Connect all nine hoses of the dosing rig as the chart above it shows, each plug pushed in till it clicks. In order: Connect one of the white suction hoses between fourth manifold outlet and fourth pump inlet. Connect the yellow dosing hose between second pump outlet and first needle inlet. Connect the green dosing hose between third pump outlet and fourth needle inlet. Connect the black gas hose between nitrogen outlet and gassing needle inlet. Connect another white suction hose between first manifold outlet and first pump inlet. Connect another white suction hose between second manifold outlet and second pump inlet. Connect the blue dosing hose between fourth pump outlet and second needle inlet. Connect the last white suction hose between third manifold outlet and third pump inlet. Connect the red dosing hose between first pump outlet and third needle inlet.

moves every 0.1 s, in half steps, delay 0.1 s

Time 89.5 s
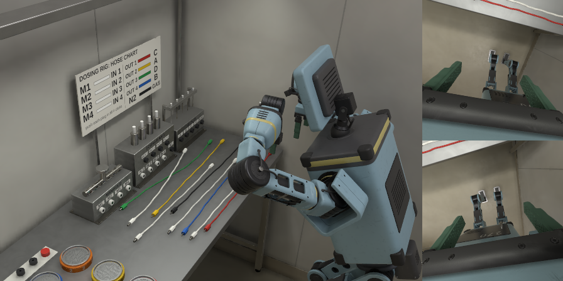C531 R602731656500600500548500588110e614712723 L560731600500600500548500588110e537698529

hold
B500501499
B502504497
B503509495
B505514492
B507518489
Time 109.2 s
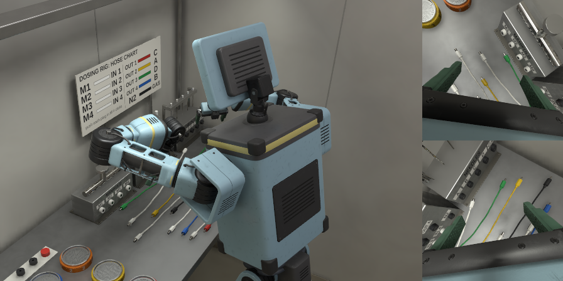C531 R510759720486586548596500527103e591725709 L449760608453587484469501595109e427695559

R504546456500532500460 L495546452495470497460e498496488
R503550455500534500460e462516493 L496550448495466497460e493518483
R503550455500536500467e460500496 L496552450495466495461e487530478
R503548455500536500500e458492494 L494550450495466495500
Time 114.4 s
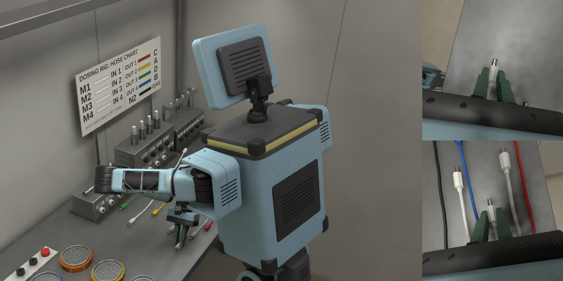C531 R546806688523587545589500455015e593736707 L484805565488586450412514545016e427729560

R500500500500500500512 L500500500500500502511
hold
L500500500500500500500
hold
R500496498 L500498502
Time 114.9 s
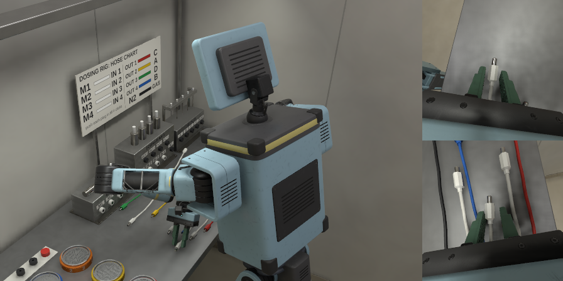C531 R546806688523587545589500455027e593736707 L484805565488586450412513545027e427729560

R494478489 L502482512
R484458481500498502500 L502464522
R459444490500494502500 L495450536
R436444507500490500500e454470503 L481446547500500502500e497452517
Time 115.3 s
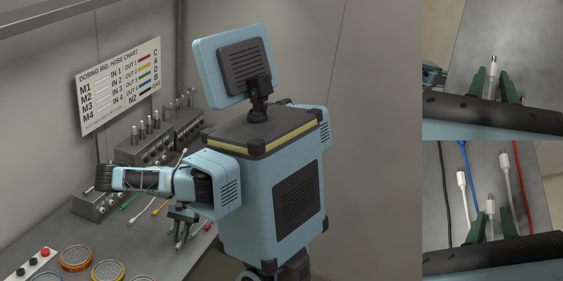C531 R543800686522587545590500456027e589733707 L484800569488586450412513545027e427725563

R419462533500486500500e454470503 L455460552503500504500e494452501
R411484556500482502503e461478500 L435480552503500505500e491464485
R409496565500480502500e467484498 L426494547e492476481
R409496567501478504500e465484497 L424498548503502505500
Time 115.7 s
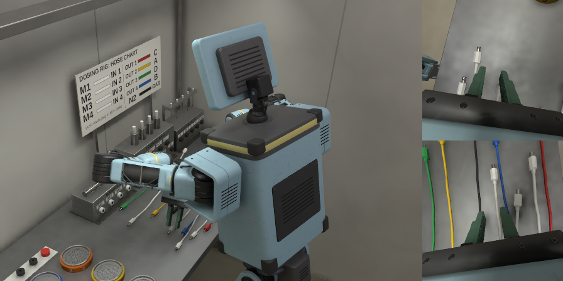C531 R528793692517587547594501465030e582729707 L476793578486586452411510545027e426718562

R409498567501478504500e462486493 L422500546504502507500
R409498567500480502500e460490492 L424500546504500507500
R409496567503480504500e457492488 L424498546503500505500
R409500567503480504500e456496486 L424500546503502505500
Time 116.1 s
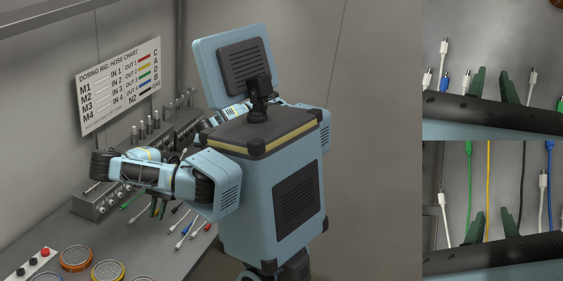C531 R505793708507587549598502481030e571726705 L457793590481587454411505545027e425713559

R410502569501478504500e454498485 L422502546504502507500
R415510566501478504500e454504483 L424510540503502505500
R434520556501482504500 L445520519
R456526544501486504500 L467526500503500504500
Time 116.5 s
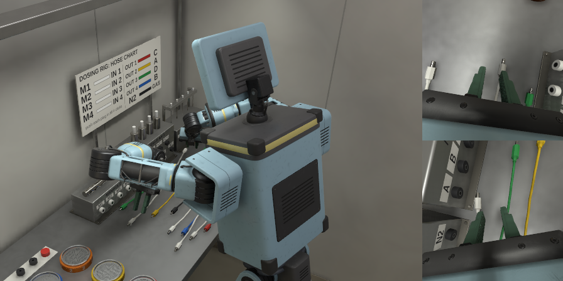C531 R488794721499587550600505495030e563726703 L442794598478587455411502546027e425713560

R480520522501492504500 L487520495
hold
L502500500
hold
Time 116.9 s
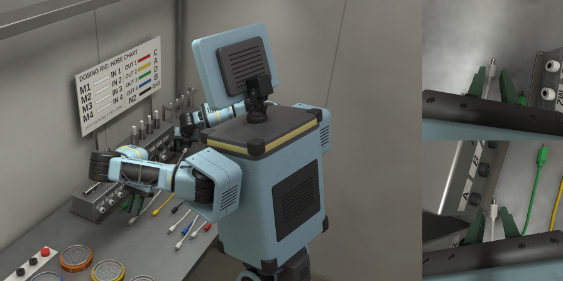C531 R482797726493586550600507501030e560728701 L437797598477587456411500546027e425714559

hold
hold
R500508502501514504497 L498514498
R501516504502530508500 L498528498
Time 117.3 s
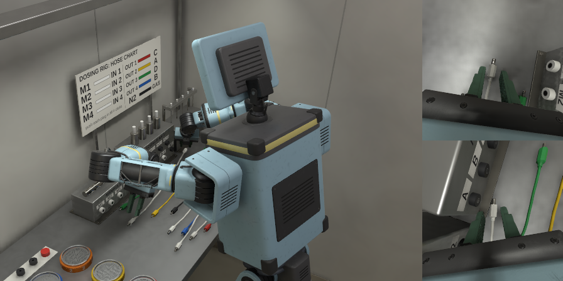C531 R482797727494586550600507500030e560728701 L438798598477587456411500546027e425714559

R498526502502534510500 L497534496
R497530505502530508500 L497530496
R499532506501518504500 L497526496
R499528504500506502500 L498520498
